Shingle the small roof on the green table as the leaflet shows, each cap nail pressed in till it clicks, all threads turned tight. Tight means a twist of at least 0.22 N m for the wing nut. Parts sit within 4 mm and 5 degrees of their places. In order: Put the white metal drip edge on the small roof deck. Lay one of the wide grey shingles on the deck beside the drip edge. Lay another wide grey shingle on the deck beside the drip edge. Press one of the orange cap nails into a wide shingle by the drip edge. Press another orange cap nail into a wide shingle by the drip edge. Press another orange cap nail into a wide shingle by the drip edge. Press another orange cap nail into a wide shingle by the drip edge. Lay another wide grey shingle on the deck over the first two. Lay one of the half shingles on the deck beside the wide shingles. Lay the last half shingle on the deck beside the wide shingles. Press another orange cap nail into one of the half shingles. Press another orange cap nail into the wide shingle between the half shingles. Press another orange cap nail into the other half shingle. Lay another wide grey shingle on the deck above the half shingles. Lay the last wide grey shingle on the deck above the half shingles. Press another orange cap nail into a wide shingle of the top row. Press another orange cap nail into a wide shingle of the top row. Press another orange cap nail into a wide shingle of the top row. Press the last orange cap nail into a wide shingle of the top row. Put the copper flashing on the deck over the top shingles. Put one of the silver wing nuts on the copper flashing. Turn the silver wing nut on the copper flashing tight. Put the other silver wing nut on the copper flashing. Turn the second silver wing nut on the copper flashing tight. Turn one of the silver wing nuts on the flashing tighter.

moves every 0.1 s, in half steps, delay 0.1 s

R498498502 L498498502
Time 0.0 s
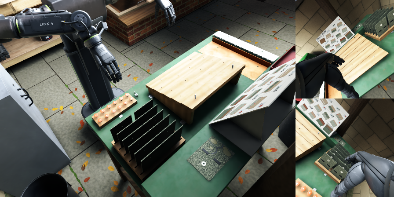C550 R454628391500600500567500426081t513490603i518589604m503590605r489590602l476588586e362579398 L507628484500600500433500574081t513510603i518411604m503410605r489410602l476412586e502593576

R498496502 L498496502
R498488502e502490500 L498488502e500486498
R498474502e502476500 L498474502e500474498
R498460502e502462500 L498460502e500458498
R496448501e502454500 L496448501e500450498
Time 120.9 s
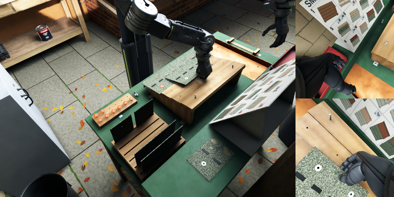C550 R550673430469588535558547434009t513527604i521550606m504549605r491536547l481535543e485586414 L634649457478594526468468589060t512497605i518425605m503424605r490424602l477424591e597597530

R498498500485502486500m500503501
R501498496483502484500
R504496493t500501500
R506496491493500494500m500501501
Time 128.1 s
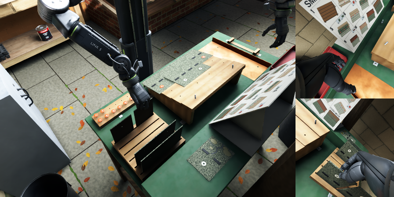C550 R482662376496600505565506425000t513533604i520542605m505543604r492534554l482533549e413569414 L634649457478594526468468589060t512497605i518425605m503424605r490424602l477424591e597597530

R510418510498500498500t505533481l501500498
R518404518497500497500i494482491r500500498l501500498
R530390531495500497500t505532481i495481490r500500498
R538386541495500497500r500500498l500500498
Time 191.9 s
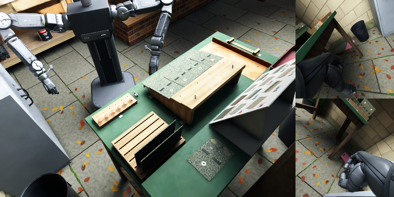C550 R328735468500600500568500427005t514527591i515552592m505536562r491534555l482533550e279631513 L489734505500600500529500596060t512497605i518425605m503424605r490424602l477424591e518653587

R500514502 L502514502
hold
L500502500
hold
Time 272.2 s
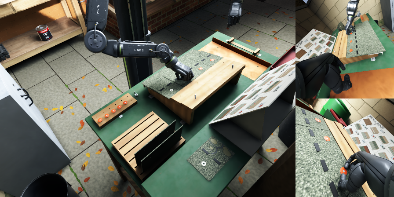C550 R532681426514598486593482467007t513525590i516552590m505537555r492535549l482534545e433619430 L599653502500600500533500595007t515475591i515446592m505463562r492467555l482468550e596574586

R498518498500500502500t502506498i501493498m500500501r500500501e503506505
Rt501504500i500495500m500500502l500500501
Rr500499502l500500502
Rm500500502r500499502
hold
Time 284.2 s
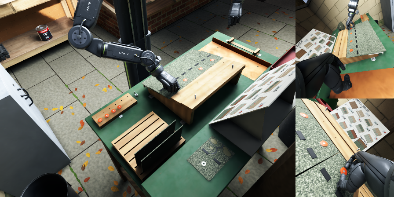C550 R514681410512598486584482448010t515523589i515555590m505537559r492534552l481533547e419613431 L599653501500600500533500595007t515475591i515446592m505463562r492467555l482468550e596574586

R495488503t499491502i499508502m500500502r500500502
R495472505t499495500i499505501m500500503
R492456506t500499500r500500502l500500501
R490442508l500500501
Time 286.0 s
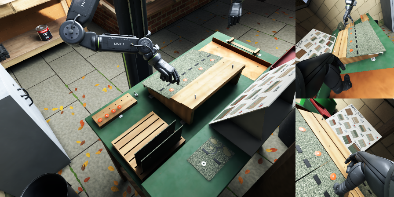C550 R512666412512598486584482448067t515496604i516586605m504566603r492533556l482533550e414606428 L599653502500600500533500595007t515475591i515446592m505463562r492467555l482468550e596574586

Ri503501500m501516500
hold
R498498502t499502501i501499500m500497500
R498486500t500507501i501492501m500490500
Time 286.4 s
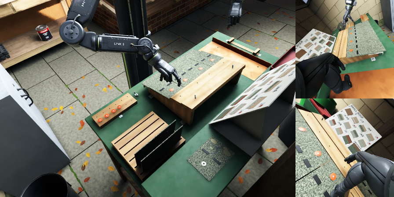C550 R512666412512598486584482448081t513490603i519588605m505589605r492533556l482533550e414606428 L599653502500600500533500595007t515475591i515446592m505463562r492467555l482468550e596574586

R497472493t500511501i500488501m500488500
R497456477502504500500t500511501i500489500m500489500
R494448454504508501500i500491499m500488500
R493452423507512504500t500504499i500491499m500488500
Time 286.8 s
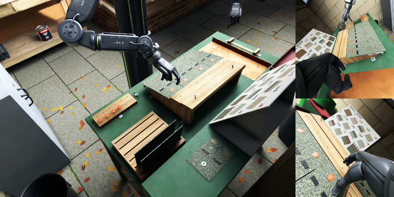C550 R512661410512598486583482447061t513501606i520575606m505576605r492533556l482533550e413603425 L599653502500600500533500595007t515475591i515446592m505463562r492467555l482468550e596574586

R490458397509516504500t500504498i500489500m500488500
R490466381511518507500t500507499i500488500m500488500
R489468375511520507500t500510500i500488500m500492500
R488470372511520507500t500512500i500495500m500494500e528470467
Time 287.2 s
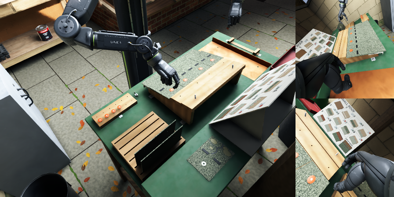C550 R510655393508599491578488439041t513508604i520562605m505561606r492533556l482533550e416597420 L599653501500600500533500595007t515475591i515446592m505463562r492467555l482468550e596574586

R488470372509520506500t500512500i500496500m500496500
R488470372509520506500t500508500i500499500m500499500
R485472376509518506500t500507499i499493499m500494498r500500499
R474482379509516504500t500501500i500499500m500499500r499500500
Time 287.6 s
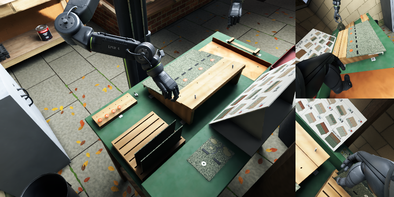C550 R509650371503600496571495430024t513520605i520556605m505556606r492533556l482533550e422593415 L599653501500600500533500595007t515475591i515446592m505463562r492467555l482468550e596574586

R462492385505512503500t500504499i500498499m500498499
R444506391503508503500t501514496i500495498m500495498r500501498l500500499
R434518401t500501500i500501500m500502500r500501500l501500500
R432530417m500503501
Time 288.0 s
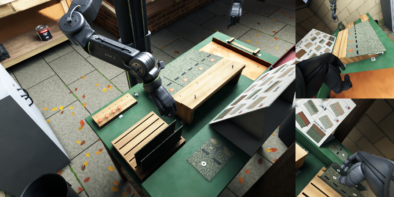C550 R502649352501600501566500425010t513529603i520551604m505552604r491534555l482533549e427592412 L599653501500600500533500595007t515475591i515446592m505463562r492467555l482468550e596574586

R443536434r500500501l500500501
R460536458
R478530479
R489518493
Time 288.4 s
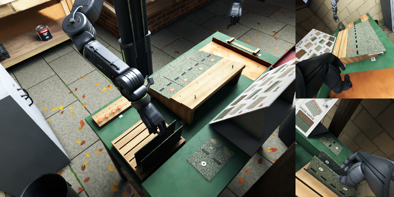C550 R494655341501600501566500425020t513523604i520555605m505556605r492534555l482533550e430594412 L599653501500600500533500595007t515475591i515446592m505463562r492467555l482468550e596574586

hold
hold
hold
R500506502
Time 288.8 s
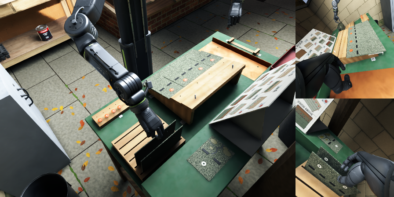C550 R493657340500600500566500425020t513523604i520555605m505556605r492534555l482533550e430594412 L599653501500600500533500595007t515475591i515446592m505463562r492467555l482468550e596574586

R502514500502502502500
R502528498503502505500
R505534497505502507500
R502534498505500505500
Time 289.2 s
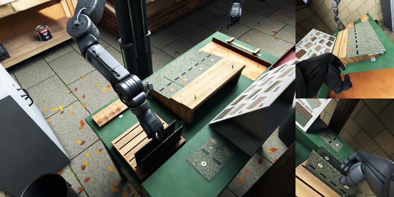C550 R493661340498600502565503424020t513523604i520555605m505556605r492534555l482533550e433596412 L599653501500600500533500595007t515475591i515446592m505463562r492467555l482468550e596574586

R502526500503500505500t500502500i500499500m500497500
R500518502t500504500i500497500m500495500
R498510502t500504500m500495500
Rt500504500i500497500m500495500
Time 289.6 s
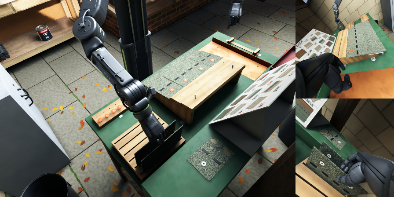C550 R494665340496600503565505424013t513526604i520552605m505551605r492534555l482533550e437597412 L599653501500600500533500595007t515475591i515446592m505463562r492467555l482468550e596574586

Rt500504500i500496500m500495500
Rm500495500
Rt499504500i500496500m500495500
Rt499504500i500496500m500495500
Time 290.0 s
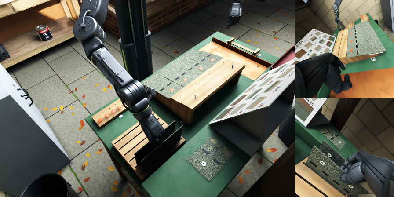C550 R494665340496600503565505424005t513530604i520549605m505546605r492534555l482533550e437597412 L599653501500600500533500595007t515475591i515446592m505463562r492467555l482468550e596574586

Rt500504500i500496500m500496500
R500490502t500499500i500496500m500499499
R500480502t500499500i500496500m500500499
R500460500t501507498i500498499m499495498
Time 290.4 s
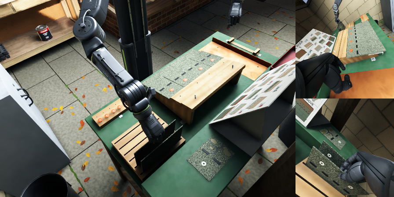C550 R494664340496600503565505424002t512530605i520544605m505544605r492534555l482533550e436597412 L599653501500600500533500595007t515475591i515446592m505463562r492467555l482468550e596574586

R500442502t502522491i498493496m499489495r500500498l501500498
R499424514t504533483i497487493m498484491
R499414533498500498500t504529483i497487494m498486491r500500497e446460496
R496406554t504527483i497487493m498487491l500500498
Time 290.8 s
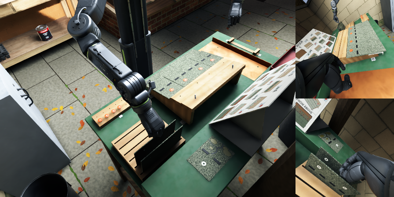C550 R494651342497600502565504424000t513540602i519544605m505539604r492534553l482533548e430592411 L599653501500600500533500595007t515475591i515446592m505463562r492467555l482468550e596574586

R494402570497500495500t504527483i497485492m498486491r500500498
R498404584497500495500r500500498l500500498
R505410589r500500498l501500498
R524430594r500500498
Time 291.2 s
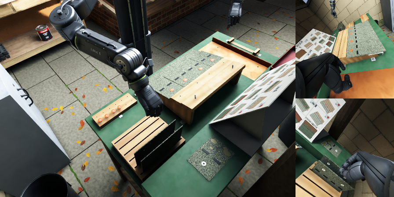C550 R494637353499600500565501424000t513540602i519543604m505539604r492534551l482533546e417584413 L599653501500600500533500595007t515475591i515446592m505463562r492467555l482468550e596574586

R544452598t503520489i498489495m499490494r500500498l500501498
R564474600504500501500t501511494i499494498m499494497r500500498l500500498
R577488603505500503500t500503498i500498500m499498499r500501498l500500498
R583496605505500503500t499495501i499502501m500502501r500501498l500501498
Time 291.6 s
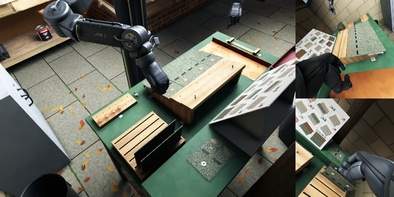C550 R503630370498600501565502424000t513542601i521543605m503537603r492534549l482534544e417584413 L599653501500600500533500595007t515475591i515446592m505463562r492467555l482468550e596574586

R585498607505498503500m502503502l500501499
R585498605505498503500t499496501r500501500l500501501e569530485
R585500605507500504500r500501502l500500502e579516479
R585504603511500507500r500500502l500499502e590498473
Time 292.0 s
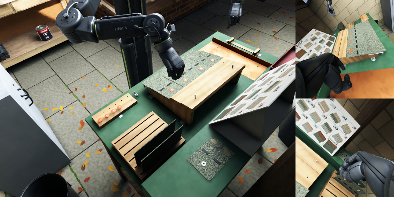C550 R518630388496600504565506424000t514539602i521545605m505538604r492535548l482535544e428589411 L599653501500600500533500595007t515475591i515446592m505463562r492467555l482468550e596574586

R584510603512500509500r500500502l500499502e599484471
R584516601515500514500m500502501e610476474
R584520601517500514500e617472479
R584522599519500517500e624470487
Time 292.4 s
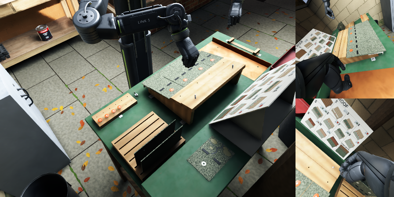C550 R534634407488598513564518425000t514539602i521545605m505538604r492535550l482534546e446586406 L599653501500600500533500595007t515475591i515446592m505463562r492467555l482468550e596574586

R584522599519500517500r500500501e628468496
R582522598519500517500e630462505
R582522600519500515500i499499499e630454513
R582524600519498515500i499498499e636452526
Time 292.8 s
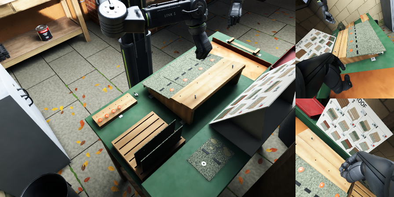C550 R548638425479595524561532428000t514539602i520545605m505538604r492535551l482534546e468580406 L600653502500600500533500595007t515475591i515446592m505463562r492467555l482468550e596574586

R582524598519500515500e633452538
R582524598519500515500t499497500e634456553
R579524594519500515500m500503501e627462563
R569528583516500512500e608478565
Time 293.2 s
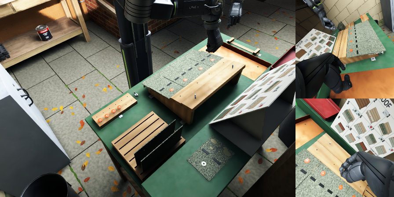C550 R561642439470589533558545432000t514538601i520545605m504538604r492535551l482534546e490573414 L600653502500600500533500595007t515475591i515446592m505463562r492467555l482468550e596574586

R555532566512500509500e583498560
R534532542t499498501
R516526522504500501500t498491502i500499500m500505502r500499505l501499504
R502516509t498493502i500497500
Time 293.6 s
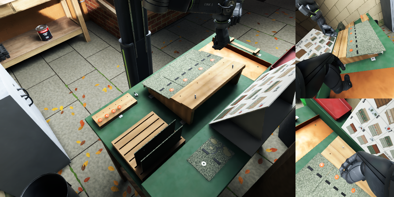C550 R568647449466586538556551435000t514537601i520544605m504539604r492535552l482533546e501573422 L600653502500600500533500595007t515475591i515446592m505463562r492467555l482468550e596574586

Rm500504502
Rt499497501i500498500
Rt500499501
Rt500500501m500499500
Rt501502499i499498499m500498498r500500499
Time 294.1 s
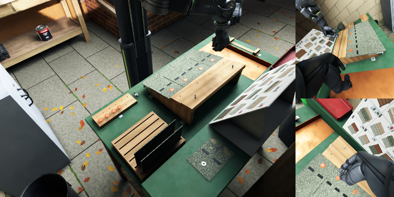C550 R568648449467586539556551435000t512530603i520542605m504543606r492534556l482533550e501574422 L600653502500600500533500595007t515475591i515446592m505463562r492467555l482468550e596574586

Rt502516494i497491497m500491495r500500498l500500499
Rt504527486i495485493m499485491r500500497l500500498
R496498499t505529484i495484492m499485491
R496498499t503520489i496489494m499491494r500500498l501500498
